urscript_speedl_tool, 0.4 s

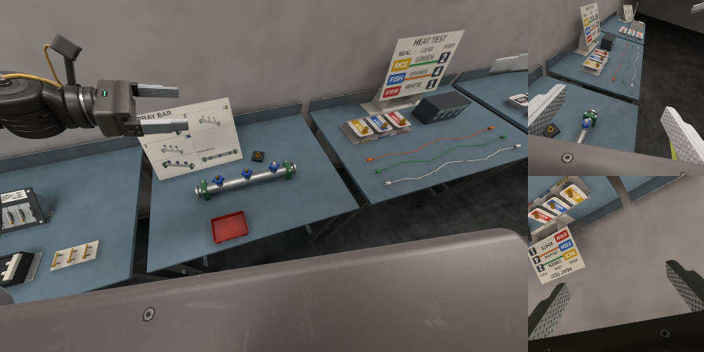R 425 139 288, -7 54 84, -99 -10 -2, 110. L -179 224 314, 88 28 39, 41 -3 -91, 110. Base. Head -8 57. Camera 736, 0 84 55, 100 0 0

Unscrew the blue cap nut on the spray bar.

speedl(in_tool([0.010, -0.007, 0.011, -0.03, 0.02, 0.09]), a=5) # right
rq_move(0) # right
speedl(in_tool([-0.023, -0.008, 0.008, 0.02, -0.05, -0.08]), a=5) # left
rq_move(7) # left
set_base([0.000, 0.000, 0.000])
set_head([0.00, 0.00])
